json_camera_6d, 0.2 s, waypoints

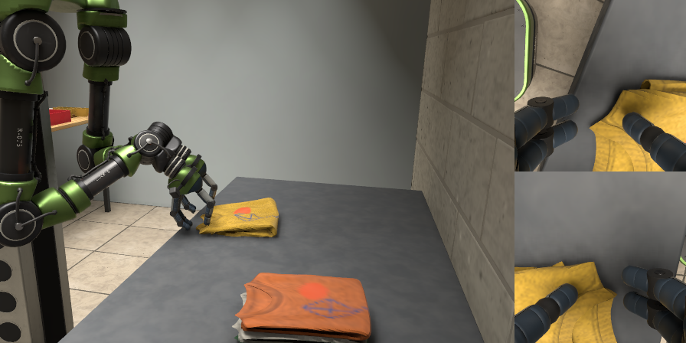R -162 134 1164, 23 93 28, -97 19 18, 35, tips 0 -27 146, 12 25 147, -12 25 147. L -169 100 1297, 23 95 22, 97 -24 2, 34, tips 0 26 145, 12 -25 147, -12 -25 147. Base. Camera 1268, 1 -97 -26
{"right": {"position": [-0.162, 0.134, 1.164], "rotation": [-0.111, 0.308, -0.945, -0.966, 0.188, 0.175], "gripper": 0.035, "thumb": [0.000, -0.027, 0.146], "index": [0.012, 0.025, 0.147], "middle": [-0.012, 0.025, 0.147]}, "left": {"position": [-0.169, 0.100, 1.297], "rotation": [-0.075, -0.209, 0.975, 0.969, -0.245, 0.022], "gripper": 0.034, "thumb": [0.000, 0.026, 0.145], "index": [0.012, -0.025, 0.147], "middle": [-0.012, -0.025, 0.147]}, "base": [0.000, 0.000, 0.000]}

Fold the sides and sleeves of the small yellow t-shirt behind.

{"right": {"position": [-0.170, 0.136, 1.164], "rotation": [-0.115, 0.307, -0.945, -0.981, 0.116, 0.158], "gripper": 0.040, "thumb": [0.000, -0.029, 0.146], "index": [0.012, 0.027, 0.147], "middle": [-0.012, 0.027, 0.147]}, "left": {"position": [-0.176, 0.101, 1.297], "rotation": [-0.080, -0.206, 0.975, 0.984, -0.174, 0.044], "gripper": 0.039, "thumb": [0.000, 0.028, 0.145], "index": [0.012, -0.027, 0.147], "middle": [-0.012, -0.027, 0.147]}, "base": [0.000, 0.000, 0.000]}
